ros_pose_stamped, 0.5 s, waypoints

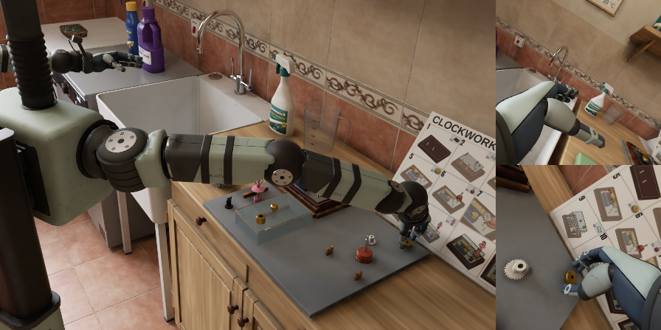R 467 -702 33, 0 1 -100, 98 -18 0, 34, tips 12 16 104, 20 63 105, 5 63 105, -8 34 55. L 534 200 271, 19 -97 -15, -98 -19 0, 81, tips 13 10 103, 18 -89 104, 3 -89 105, -11 -90 102. Base. Camera -514 -808 761, 75 42 -51, 50 -86 3
right_pose: {position: {x: 0.4667, y: -0.7017, z: 0.0328}, orientation: {x: -0.767, y: -0.642, z: 0.000, w: 0.003}}
right_gripper: {position: 0.0341}
right_thumb: {thumb_x: 0.0122, thumb_y: 0.0161, thumb_z: 0.1045}
right_index: {index_x: 0.0201, index_y: 0.0629, index_z: 0.1050}
right_middle: {middle_x: 0.0054, middle_y: 0.0627, middle_z: 0.1055}
right_ring: {ring_x: -0.0081, ring_y: 0.0336, ring_z: 0.0550}
left_pose: {position: {x: 0.5342, y: 0.2003, z: 0.2709}, orientation: {x: 0.586, y: -0.481, z: 0.502, w: 0.416}}
left_gripper: {position: 0.0806}
left_thumb: {thumb_x: 0.0126, thumb_y: 0.0103, thumb_z: 0.1033}
left_index: {index_x: 0.0178, index_y: -0.0890, index_z: 0.1043}
left_middle: {middle_x: 0.0033, middle_y: -0.0895, middle_z: 0.1053}
left_ring: {ring_x: -0.0106, ring_y: -0.0901, ring_z: 0.1021}
base: {forward: 0.0000, left: 0.0000, turn_left: 0.000}

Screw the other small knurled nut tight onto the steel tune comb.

right_pose: {position: {x: 0.4670, y: -0.7023, z: 0.0253}, orientation: {x: -0.767, y: -0.642, z: -0.001, w: 0.003}}
right_gripper: {position: 0.0300}
right_thumb: {thumb_x: 0.0122, thumb_y: 0.0196, thumb_z: 0.1045}
right_index: {index_x: 0.0201, index_y: 0.0604, index_z: 0.1050}
right_middle: {middle_x: 0.0055, middle_y: 0.0592, middle_z: 0.1055}
right_ring: {ring_x: -0.0081, ring_y: 0.0335, ring_z: 0.0544}
left_pose: {position: {x: 0.5341, y: 0.2008, z: 0.2709}, orientation: {x: 0.585, y: -0.481, z: 0.503, w: 0.416}}
base: {forward: -0.0005, left: 0.0002, turn_left: 0.000}
